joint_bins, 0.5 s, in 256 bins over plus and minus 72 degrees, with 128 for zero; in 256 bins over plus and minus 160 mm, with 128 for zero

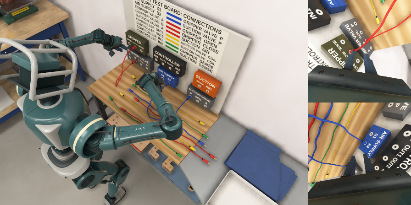R joints 99 46 -100 113 -125 67 -59, 551 -159 176, 65 6 -75, 51 70 50, 24. L joints 79 44 -64 104 57 -82 94, 582 181 237, 64 -10 -76, -46 75 -48, 28. Torso joints 406. Base. Camera -81 -668 1105, 44 40 -81, 66 -75 -1

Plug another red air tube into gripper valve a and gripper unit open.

128 150 122 134 128 141 127 55 135 106 117 128 121 96 161 57 129 128 128 128
